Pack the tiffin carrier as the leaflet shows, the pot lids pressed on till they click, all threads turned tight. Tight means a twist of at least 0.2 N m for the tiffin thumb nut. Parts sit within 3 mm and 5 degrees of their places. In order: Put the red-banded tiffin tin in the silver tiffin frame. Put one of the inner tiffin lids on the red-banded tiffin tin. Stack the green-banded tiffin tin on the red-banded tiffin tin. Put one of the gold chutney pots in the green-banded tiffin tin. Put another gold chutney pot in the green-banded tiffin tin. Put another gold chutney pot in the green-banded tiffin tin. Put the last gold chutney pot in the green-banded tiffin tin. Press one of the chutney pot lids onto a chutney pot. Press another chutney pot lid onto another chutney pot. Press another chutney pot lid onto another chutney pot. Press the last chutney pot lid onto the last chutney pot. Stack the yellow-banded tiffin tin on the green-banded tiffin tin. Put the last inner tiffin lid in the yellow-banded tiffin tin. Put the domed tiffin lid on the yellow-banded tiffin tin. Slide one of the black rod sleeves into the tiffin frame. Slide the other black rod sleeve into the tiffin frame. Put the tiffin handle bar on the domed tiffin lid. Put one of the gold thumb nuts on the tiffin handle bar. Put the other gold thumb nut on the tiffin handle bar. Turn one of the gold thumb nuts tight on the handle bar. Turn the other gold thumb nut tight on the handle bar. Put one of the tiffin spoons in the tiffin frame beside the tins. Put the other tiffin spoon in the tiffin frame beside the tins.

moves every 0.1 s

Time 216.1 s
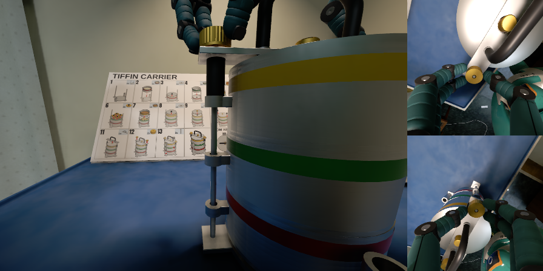C511 R549485288498600500559501419023t500480645i512520646m488520646e612435249 L506484285499600502560502420023t500521646i512480647m488480647e436433308 E516511

R500500499501449500500t500503500i500497500m500496500e501508504 L500500500500449499500t500499500i500501500m500501500
R499500499501455500500t500508497i500494498m500495498 L500500501500455499500t500492497i500506498m500506498
R500500500500490500500t500517493i500488496m500488496 L500500500500491500500t500486494i500510496m500511496
R500500501500529500500t500521490i500484494m500486494 L500500500500529500500t500487495i500509497e503506503
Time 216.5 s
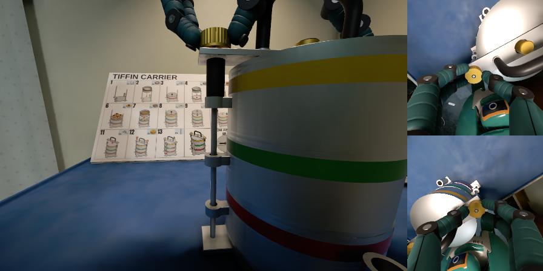C511 R549485288498600500583501444018t500483645i512518646m488517646e613438251 L506485285499600501584501445018t500518645i512483646m488482646e435430306 E516511

R501500501500548500500t500518492i500486495m500488496 L500500499500548500500t500491497i500506499m500508498
R501500500500552500500i500486495m500487495e498487493 L499499499500552500500
R501500500499552500500t500516493m500488496 L499499500500552501500i500506498
R501499500499552501500i500487496 L499500500500552501500e504512506
